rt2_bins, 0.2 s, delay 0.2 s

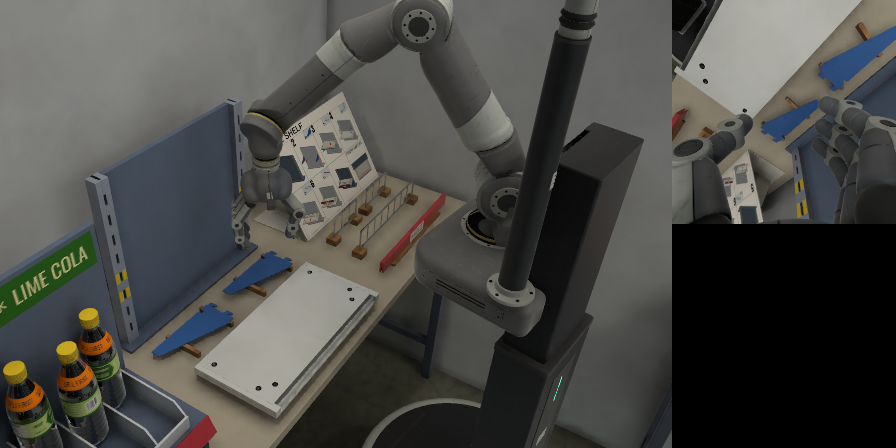R 498 247 233, 1 0 -100, 66 75 1, 79, tips 0 -52 176, 30 50 178, 0 50 178, -30 50 178. Base. Camera -408 1100 1159, 51 -62 -59, -76 -65 3

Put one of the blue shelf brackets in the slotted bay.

0 133 164 114 128 128 102 121 128 128 128 128 128 128 128 128 128 128 128 128 128 128 128
